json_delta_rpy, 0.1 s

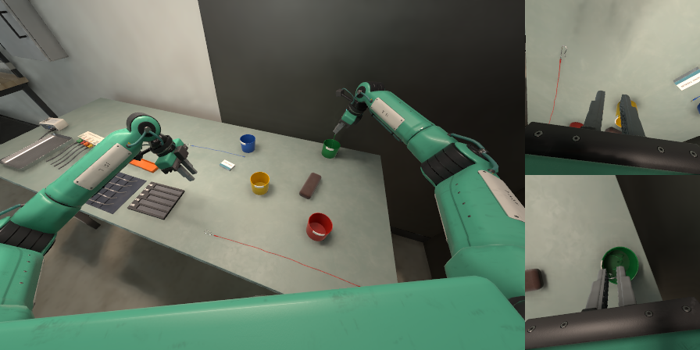R 815 -416 1036, 29 17 -94, 79 -59 14, 13. L 571 213 1044, -4 -36 -93, 99 -12 0, 22. Base. Camera 135 -7 1513, 66 -5 -75, -8 -100 0

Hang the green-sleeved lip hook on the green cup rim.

{"right": {"position": {"x": -1.8, "y": 0.9, "z": -7.6}, "grip": 0.09}}
